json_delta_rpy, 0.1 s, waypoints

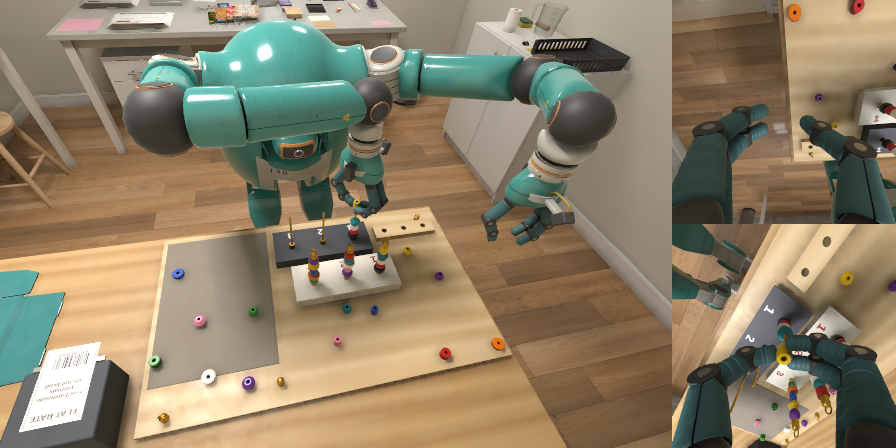R 376 91 133, 0 0 -100, 80 61 0, 7, tips 0 -15 130, 12 9 130, -12 9 131. L 534 331 171, 0 1 -100, -17 -99 -1, 34, tips 0 26 145, 12 -25 147, -12 -25 146. Base. Camera 840 -95 622, -65 20 -74, 24 97 5

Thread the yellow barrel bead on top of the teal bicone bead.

{"right": {"position": {"x": 0.0, "y": -0.1, "z": -6.8}, "rotation": {"roll": 0.2, "pitch": 0.2, "yaw": 0.5}, "grip": 0.02, "thumb": {"thumb_x": 0.0, "thumb_y": 2.2, "thumb_z": -1.0}, "index": {"index_x": 0.0, "index_y": -0.6, "index_z": -0.6}, "middle": {"middle_x": 0.0, "middle_y": -0.8, "middle_z": -1.0}}, "left": {"position": {"x": 0.1, "y": 0.4, "z": 0.4}, "rotation": {"roll": -0.3, "pitch": 0.1, "yaw": -0.4}, "thumb": {"thumb_x": 0.0, "thumb_y": 0.2, "thumb_z": 0.0}, "index": {"index_x": 0.0, "index_y": -0.1, "index_z": -0.1}, "middle": {"middle_x": 0.0, "middle_y": 0.7, "middle_z": -0.1}}, "base": {"forward": 0.3, "left": 0.4, "turn_left": 0.0}}
